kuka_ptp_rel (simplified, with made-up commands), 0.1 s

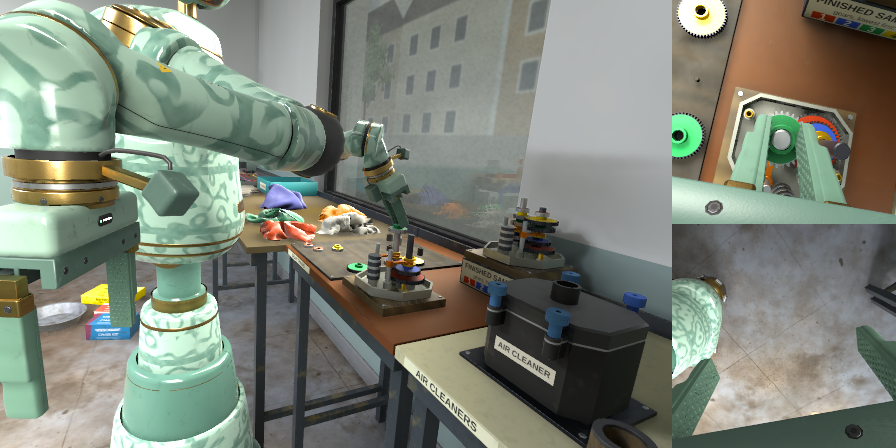R joints 70 14 97 117 67 123 6, 141 -580 165, 0 0 -100, 0 -100 0, 110. L joints 69 3 -80 82 78 -122 -44, 520 -3 167, 46 19 -87, 37 -93 0, 21. Torso joints 443. Base. Camera 322 -858 338, 5 98 -21, 100 -4 6

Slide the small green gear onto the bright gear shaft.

L: PTP_REL {A1 -0.76, A2 -0.04, A3 -0.50, A4 -0.56, A5 -1.41, A6 1.37, A7 -0.60}
L: GRIP(0.0)
